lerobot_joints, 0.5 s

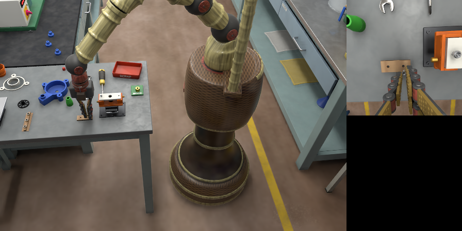R joints -31 42 8 86 0 42 -72, 610 351 894, 2 1 -100, -98 -22 -2, 7. Torso joints 237. Base. Camera 140 1290 1974, 6 -67 -74, -99 -11 2
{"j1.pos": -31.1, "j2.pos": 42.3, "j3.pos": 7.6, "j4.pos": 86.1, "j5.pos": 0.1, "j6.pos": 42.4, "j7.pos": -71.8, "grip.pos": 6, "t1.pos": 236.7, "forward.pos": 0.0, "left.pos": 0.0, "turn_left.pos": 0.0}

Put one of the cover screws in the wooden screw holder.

{"j1.pos": -30.4, "j2.pos": 42.6, "j3.pos": 8.0, "j4.pos": 86.2, "j5.pos": 0.1, "j6.pos": 41.7, "j7.pos": -72.4, "grip.pos": 0, "t1.pos": 236.6, "forward.pos": 0.0, "left.pos": 0.1, "turn_left.pos": 0.0}
